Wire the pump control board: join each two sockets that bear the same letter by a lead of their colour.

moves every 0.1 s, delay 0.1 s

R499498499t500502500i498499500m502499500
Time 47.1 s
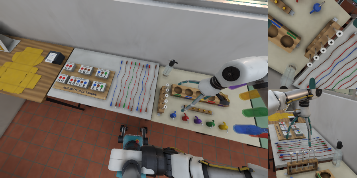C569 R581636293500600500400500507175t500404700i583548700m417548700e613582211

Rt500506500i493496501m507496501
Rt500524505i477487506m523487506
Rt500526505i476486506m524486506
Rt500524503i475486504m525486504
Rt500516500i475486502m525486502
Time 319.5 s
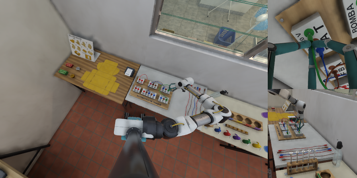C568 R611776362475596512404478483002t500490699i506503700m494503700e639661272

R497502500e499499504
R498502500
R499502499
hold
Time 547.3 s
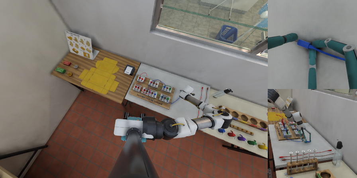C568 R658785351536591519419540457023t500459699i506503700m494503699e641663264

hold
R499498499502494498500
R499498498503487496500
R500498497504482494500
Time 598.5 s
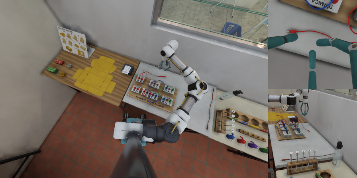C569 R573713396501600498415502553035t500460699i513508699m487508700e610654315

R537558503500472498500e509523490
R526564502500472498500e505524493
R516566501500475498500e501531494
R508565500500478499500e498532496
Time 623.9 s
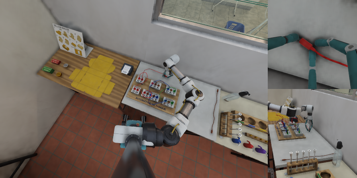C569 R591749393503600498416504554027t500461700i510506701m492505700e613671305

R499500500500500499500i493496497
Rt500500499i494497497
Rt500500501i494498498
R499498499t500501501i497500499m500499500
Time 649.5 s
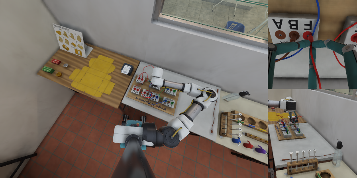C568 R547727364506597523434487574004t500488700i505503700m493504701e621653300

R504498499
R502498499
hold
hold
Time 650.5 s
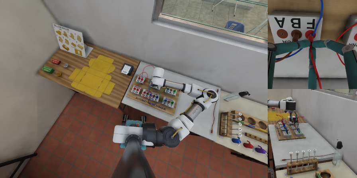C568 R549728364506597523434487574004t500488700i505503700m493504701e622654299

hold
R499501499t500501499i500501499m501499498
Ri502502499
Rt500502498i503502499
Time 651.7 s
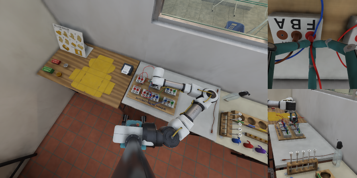C568 R549729364505598520435488575004t500489700i507504699m494503700e622654299

R501500502486501504500
R500499502487501503500
R499499501489500503500
hold
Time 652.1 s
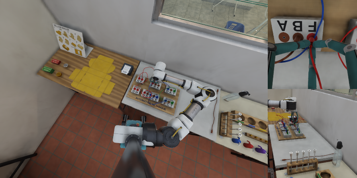C568 R550729364501600505436497577004t500488700i506504699m494503700e619653301

hold
hold
hold
hold
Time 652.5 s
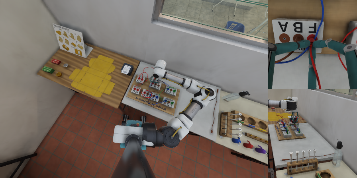C568 R550729364500600501436500577004t500488700i506504699m494503700e618653303

Rt500506499m500501499
Rm499502499
Rt500506499i499499500m499502499
Rt500507498i498497500m500499499
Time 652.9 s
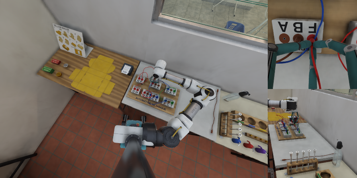C568 R550729364500600501436500577004t500491700i506505700m493506700e618653303

Rt500507498i498495500m501496499
Rt500508497i497494499m502494499
hold
hold
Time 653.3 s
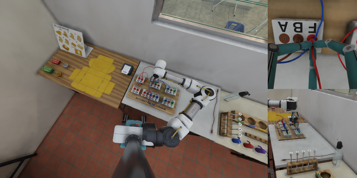C568 R550729364500600501436500577003t500493699i506504700m492505700e618653303

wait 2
R499500499
R499501498
R499502498t500503500i499498499m504498500
R499502498t500505499i499498498
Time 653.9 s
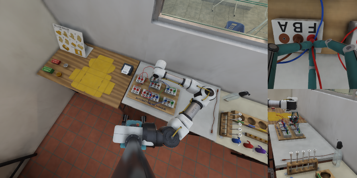C568 R550729364500600501436499577003t500494699i506505700m492505700e618653303

R499502499t500506499i499497499m505498500
R499502499t500507497i497495498m506496498
Rt500507497i495493498m506495497
Rt500507497m505494497
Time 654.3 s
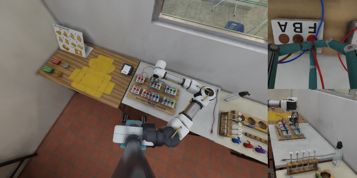C568 R550730364500600501436499577003t500495699i508505700m493506701e618653303

hold
hold
R499500498
R499498497
hold
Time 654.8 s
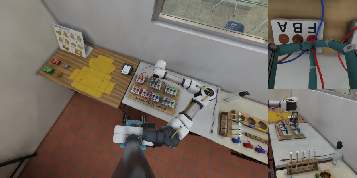C568 R550730364500600501436499577003t500495699i508504700m493506700e618653303

hold
hold
hold
hold
Rt500497499i502502499m497502499
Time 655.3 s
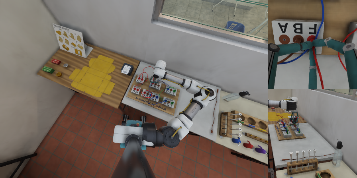C568 R550730363500600501436499577002t500495699i508501700m492506700e618653302

Ri502503499
Ri502504499
Rt500496499i504503500m495502500
Rt500495500i505503500
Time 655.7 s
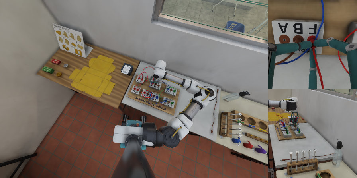C569 R550730363500600501436500577009t500492698i510505699m490508699e618653302

Rt500494501i505503501
Rt500493502i503503501
Rt500494501m499500500
Rt500495500
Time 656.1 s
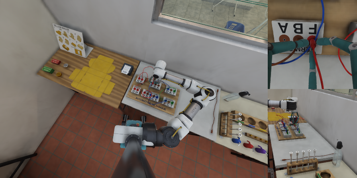C569 R550730363500600501436500577021t500483699i515508700m486509699e618653302

Rt500495500
Rt500494501
Rt500494501
hold
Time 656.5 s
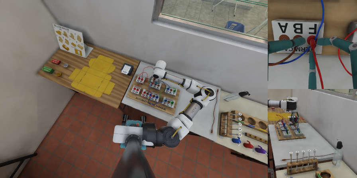C569 R550730363500600501436500577026t500476700i515509700m485509699e618653302

hold
R499493499
R500488498
R503486491e506493493
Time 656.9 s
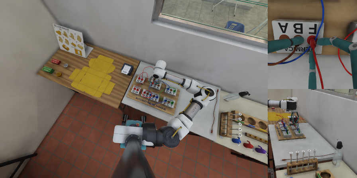C569 R550729363500600501436500577028t500474700i515509700m485509699e618653302

R505489482
R499494475500496500500
R490499471499492500500
R480504474499486500500
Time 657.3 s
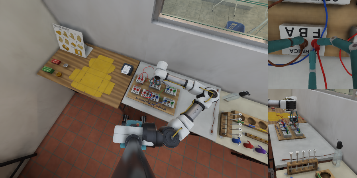C568 R550726358500600501434499575028t500474700i515509700m485509699e621651299

R474508478499482500500
R473512484499480500500
R474514489500481500500
R477513493500485500500
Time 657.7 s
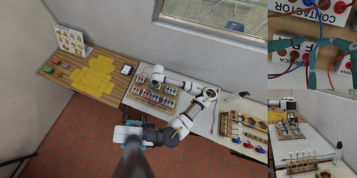C568 R543729351500600500421500561028t500474700i515509700m485509699e620653301

R481511494500489500500
R488507496500493500500
hold
R497500499
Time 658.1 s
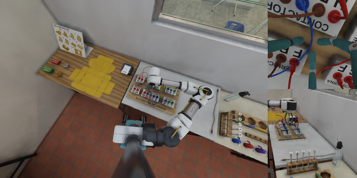C569 R538733349500600500414500551028t500474700i515509700m485509699e617655304

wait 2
R499498499
R499501499
R500505500e502501498
R500510501
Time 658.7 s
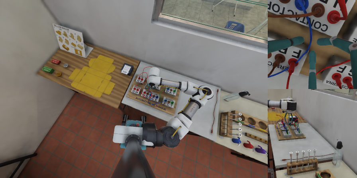C568 R537734350500600500413500550028t500474700i515509700m485509699e617655304

R500512501
R499512500
R499510499
R499507499
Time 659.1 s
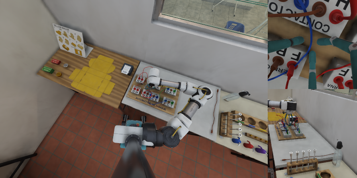C568 R538738350500600500414500550028t500474700i515509700m485509699e616656304

hold
hold
hold
hold
